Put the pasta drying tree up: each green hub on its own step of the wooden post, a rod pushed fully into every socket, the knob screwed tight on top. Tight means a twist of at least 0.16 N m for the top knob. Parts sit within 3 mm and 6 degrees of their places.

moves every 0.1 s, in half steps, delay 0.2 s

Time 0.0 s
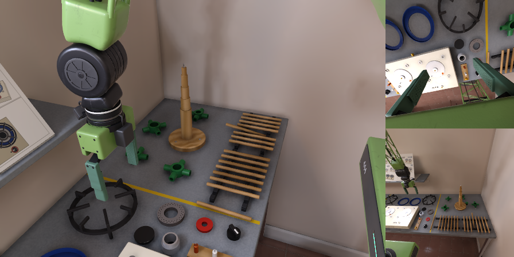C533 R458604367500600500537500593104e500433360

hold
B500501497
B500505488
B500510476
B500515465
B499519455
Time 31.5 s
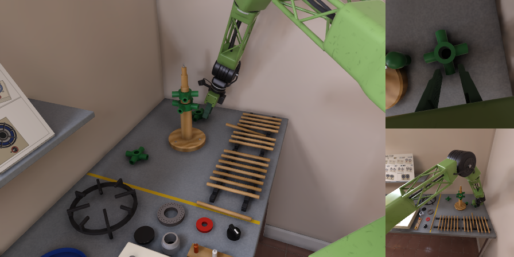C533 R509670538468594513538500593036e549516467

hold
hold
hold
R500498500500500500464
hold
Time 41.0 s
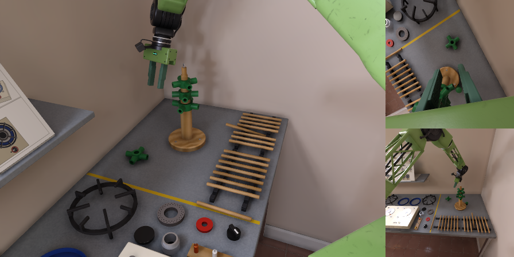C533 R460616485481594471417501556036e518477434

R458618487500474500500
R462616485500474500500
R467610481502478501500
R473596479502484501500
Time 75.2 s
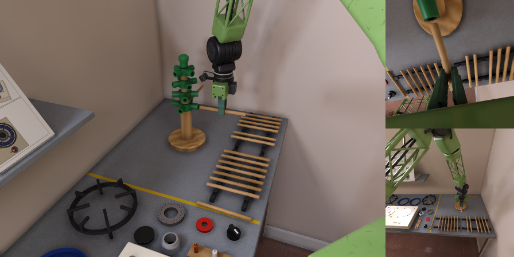C533 R522636482500600500535500594010e542467440

R497500500
R493500503
R489500505
R489500505
R489500505
R489500505
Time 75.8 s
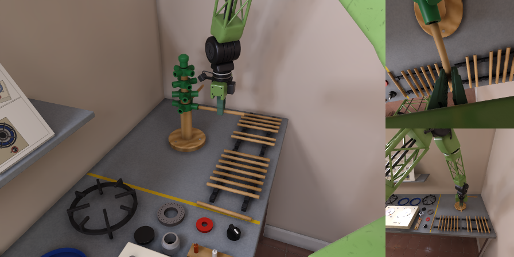C533 R521636483500600500535500594010e541468439

R489500505
R489500502500502500500
R489500502
R489500502500502500500
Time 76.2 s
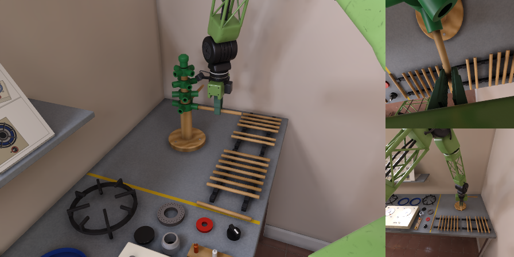C533 R519636484500600500535500594010e539468439

R489500502
R489500502500502500500
R488500503
R492500504
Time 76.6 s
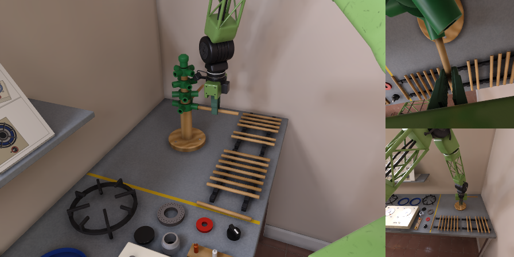C533 R516636484500600500537500593010e538469439

R495500504
hold
hold
R500500500500500500500
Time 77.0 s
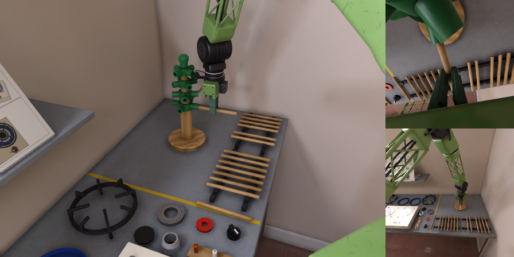C533 R515636484501600499537500593010e537469439

hold
hold
hold
R500500500
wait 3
R500500500500500500510
hold
hold
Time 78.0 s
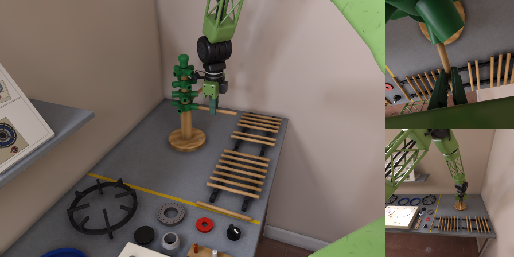C533 R515636484501600499537500593011e537469439

hold
R500498500
R499484502
R497468500502500501500
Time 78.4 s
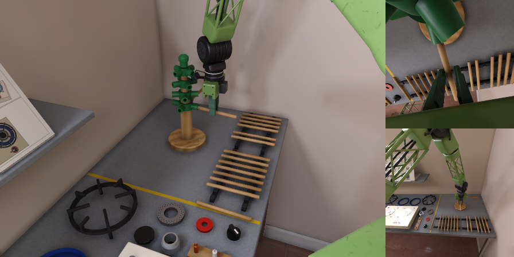C533 R515636484501600499537500593020e537469439

R510466485
R529474466
R552486444
R567496427
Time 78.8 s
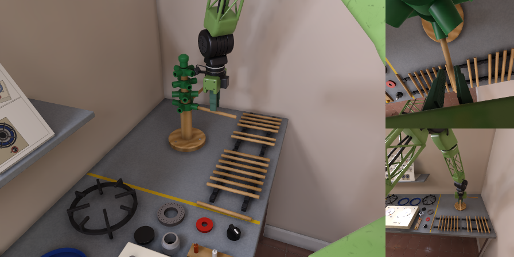C533 R518630481500600500537500593020e540463435

R574524427
R576552439
R567580462
R554596482
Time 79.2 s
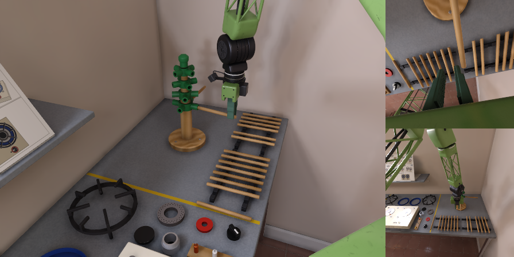C533 R534635466500600500537500593020e547460436

R541602495
R528592498
R516568499
R506546499
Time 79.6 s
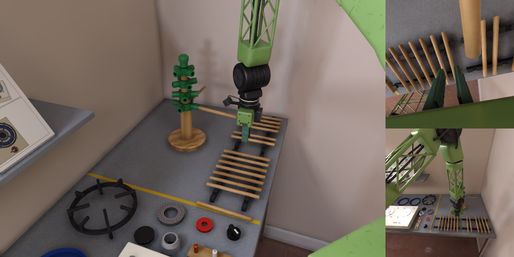C533 R543656464500600500537500593020e549478450

R500524500
R500508500
hold
hold
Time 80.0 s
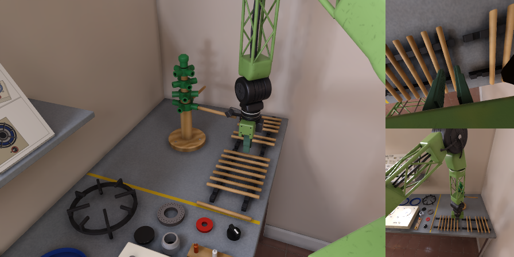C533 R544663463500600500537500593020e548484453

R499514502
R499528502
R500536500
R500534500
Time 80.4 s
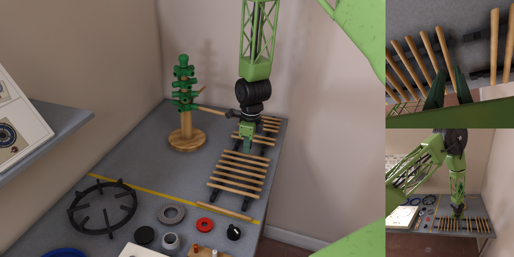C533 R544666464500600500537500593020e547487455

R500528500
R500522500
R500510500
hold
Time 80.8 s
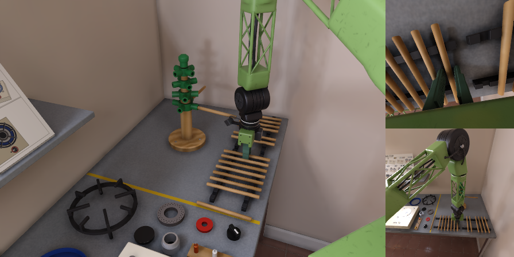C533 R544672464500600500537500593020e546493458

hold
R500500500500500500479
hold
hold
hold
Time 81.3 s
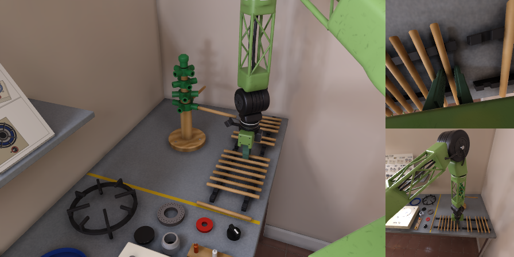C533 R544673464500600500537500593015e546494458

hold
hold
R500486500
R500462500
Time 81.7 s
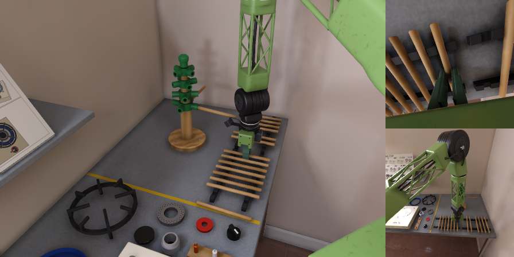C533 R544673464500600500537500593010e546494458

R493434493500506500500
R478414479500518500500
R458416470500532500500
R441432463500542500500
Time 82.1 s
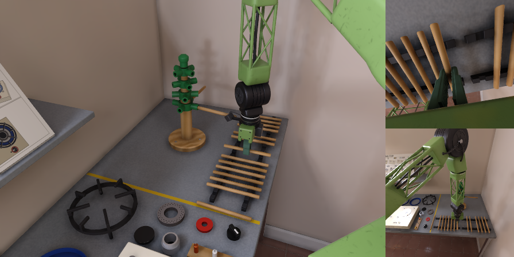C533 R543662462500600500541500591010e546481451

R428450463500546500500
R423462467498546499500
R419470472498546499500
R412474479498548499500
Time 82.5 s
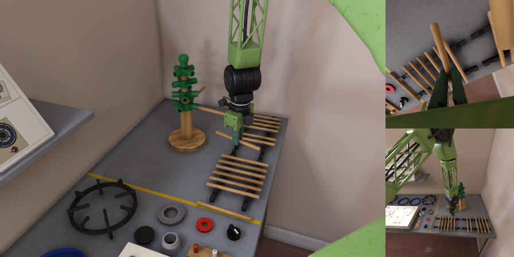C533 R529648454499600501568500573010e535469438

R404474483500552500500
R400476488500552500500
R401480494500552500500
R400482502499554502500
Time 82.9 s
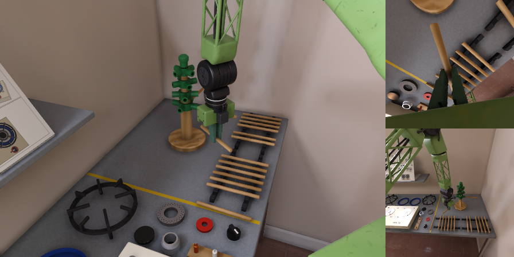C533 R509642449500600500590500543010e521465427

R401482511499554502500
R406482519497554500500
R414484527497556500500
R436488538499556502500
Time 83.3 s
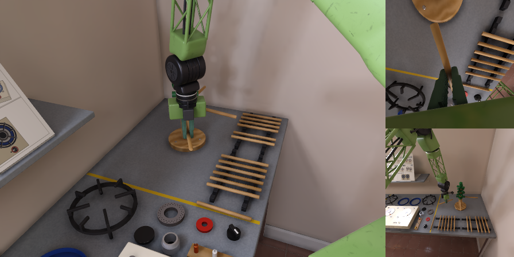C533 R487638450500600499600500503010e511466419

R457490543499548502500
R483494542499532502500
R503498534499516502500
R506500519
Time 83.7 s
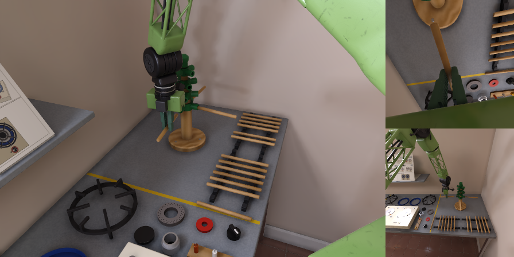C533 R474635459499600497593500465010e509469420

R503500507
hold
hold
hold
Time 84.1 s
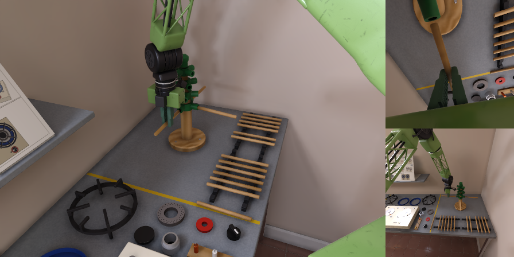C533 R475635462499600497592500460010e510469422

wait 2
R502500504
R504500508
R505500511
R505500511
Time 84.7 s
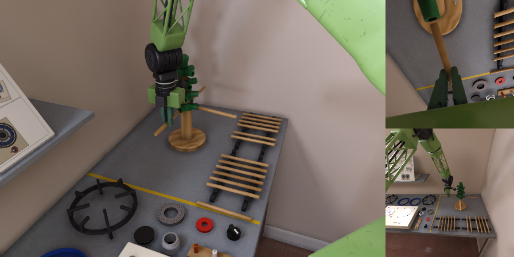C533 R475635463499600497592500461010e511470422

R505500511
R506500509
R506502509503500500500
R506504509504498498500
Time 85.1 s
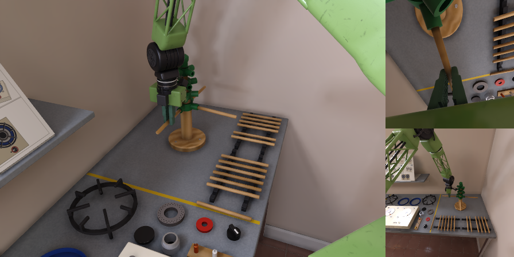C533 R476635465499600497592500461010e512470424

R506504509
R506504509503498500500
R507504510503498500500
R506502509503498500500
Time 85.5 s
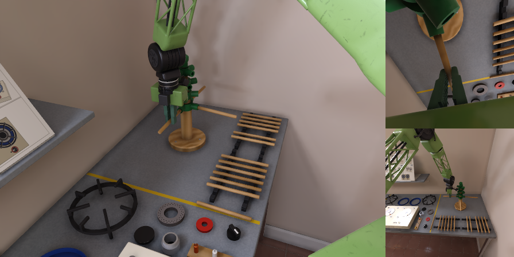C533 R478636467499600499592500462010e512471424

R505500511
hold
hold
hold
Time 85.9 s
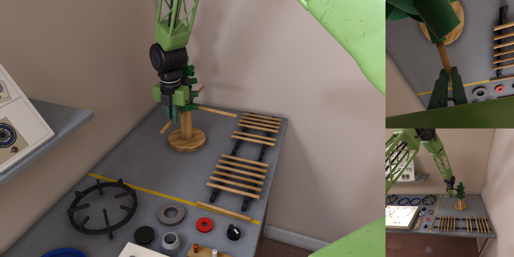C533 R479636469500600500593500463010e513471425

R500500503500500500510
hold
hold
hold
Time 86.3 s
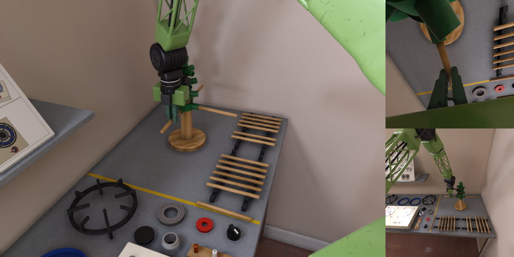C533 R479636469500600500593500463015e513471425

R500498500
R500486500
R503468500
R520464497500508500500
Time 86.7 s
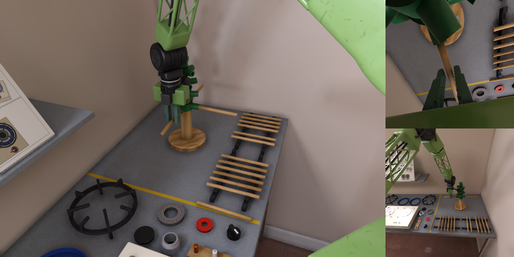C533 R479635469500600500593500463020e513470425

R541468495500518500500
R567472492500530500500
R587470491500540500500
R601472496500546500500
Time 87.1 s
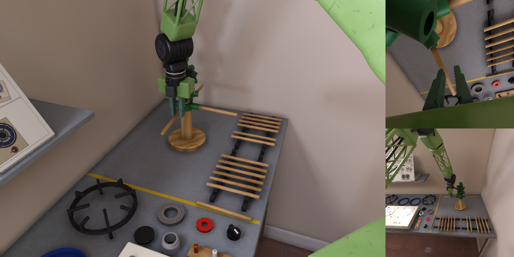C533 R488627468500600501587501450020e520462423

R605480501498546499500
R603490507498548499500
R602498512498548499500
R603508517500548500500
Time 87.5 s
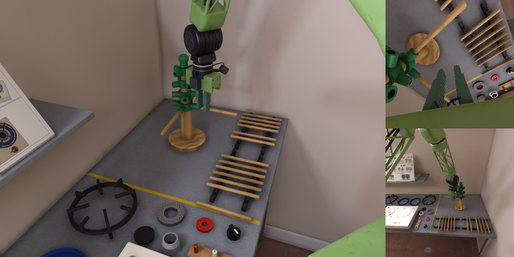C533 R511623469500600500563501423020e535455426

R600520522500550500500
R593536527498550499500
R586548534500550497500
R577558537501548498500
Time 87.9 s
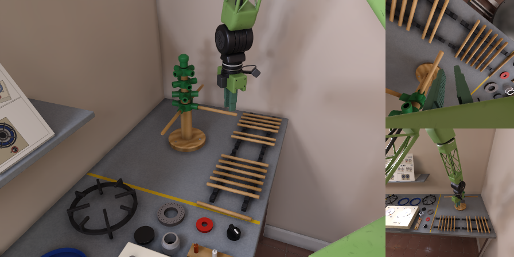C533 R533627473499600500530500405020e549456434

R567568538500548500500
R555580537500548500500
R544588534501548498500
R533586526501544498500
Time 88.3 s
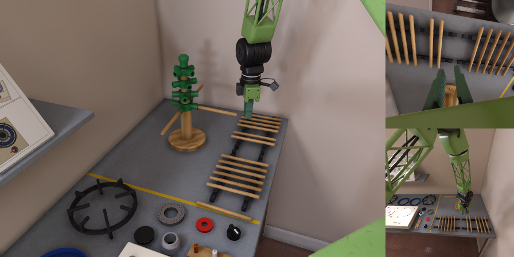C533 R548642482500600500492499400020e559469448

R522578521502538501500
R513560512502526501500
R507542505501512498500
R500522500
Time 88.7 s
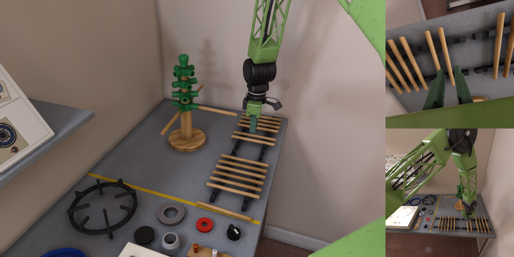C533 R554660487500600500464500407020e561484458

R498508499500500500500
hold
hold
R500516500
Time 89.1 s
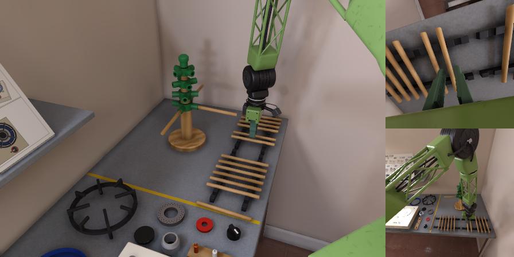C533 R554662487500600500463500407020e561487459

R499530502
R499536502
R500534500
R500528500
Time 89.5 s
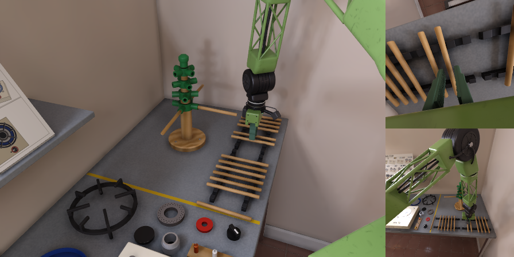C533 R553668487500600500463500407020e560492461

R500522500
R500512500
hold
hold
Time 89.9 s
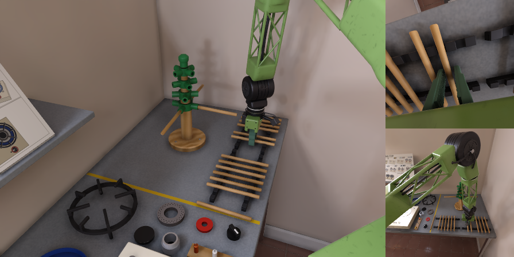C533 R553673487500600500463500407020e560496463

R500500500502500501479
R500500500
hold
hold
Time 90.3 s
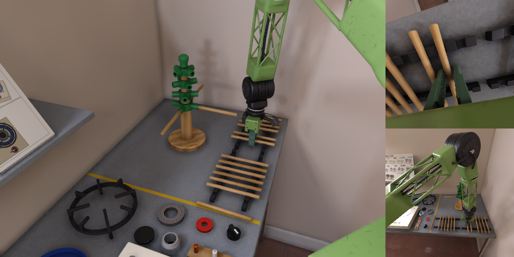C533 R554673487500600501463500407011e560496463

hold
hold
R500496500
R500474500
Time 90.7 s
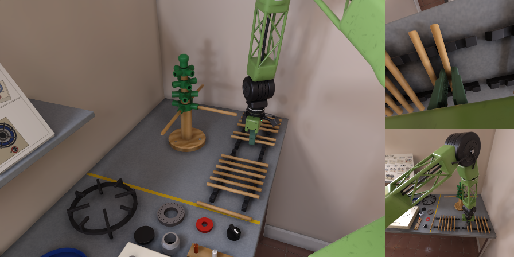C533 R553673487500600501463500407010e560496463

R497446500
R484420506
R467406516498500499500
R451402531
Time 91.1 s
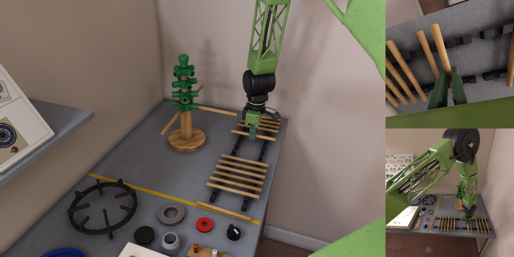C533 R552662488500600501463501407010e560486458

R439406545
R431418556
R425428564
R419440572
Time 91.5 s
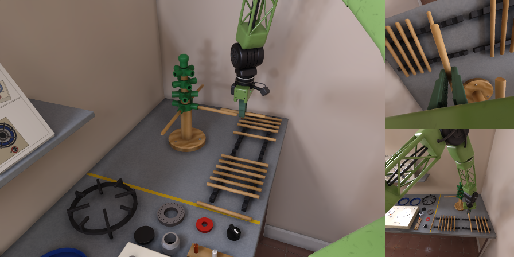C533 R539641497500600500463500407010e555473449

R415448574
R409460573
R405468572
R398478567502498501500
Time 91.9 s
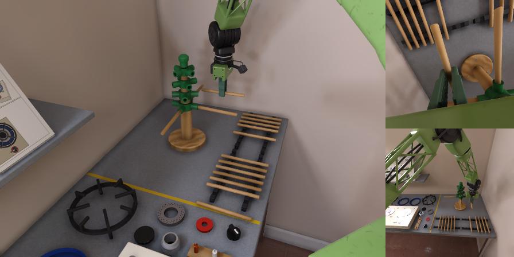C533 R520629513500600500463500407010e546475447

R392486558
R385496544
R380508530
R380518510
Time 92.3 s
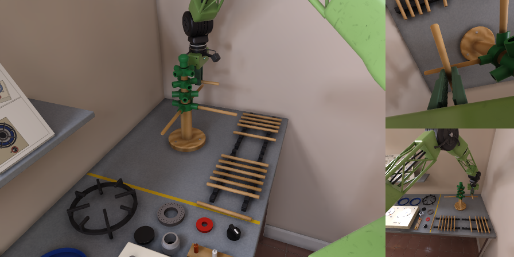C533 R496625525500600500464500407010e533485448

R382524487
R389528463
R397532444
R416532435
